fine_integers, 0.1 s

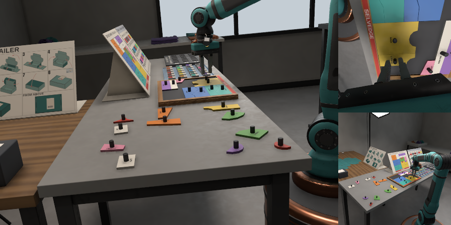R 523 -182 63, 0 0 -100, 91 41 0, 22. Camera 378 1248 331, 21 -93 -30, -98 -19 -9
52254,-18246,6304,17009,26373,7,2209

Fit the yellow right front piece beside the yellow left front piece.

51111,-13077,7654,16483,26711,10,2209
